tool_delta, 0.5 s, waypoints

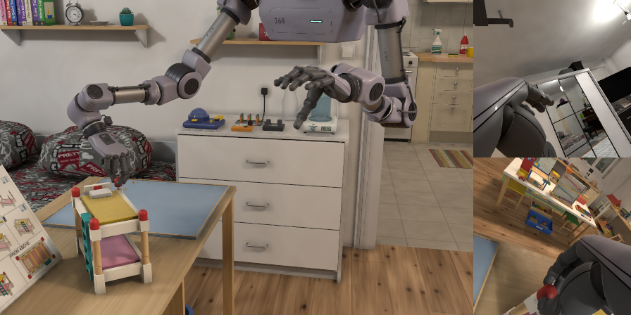R -339 477 1400, 1 100 -2, 83 -1 -56, 15, tips 16 31 124, 22 62 125, 5 60 125, -12 43 55, -28 40 51. L 112 202 1075, -71 54 -45, 34 82 45, 96, tips 15 12 123, 26 -105 124, 5 -106 125, -16 -106 122, -40 -102 103. Base. Camera 679, 0 28 96, 100 0 0

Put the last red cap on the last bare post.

R500500511500500500486t500515495i499491497m500494497r500499501l500500500 L500500500 B500500500
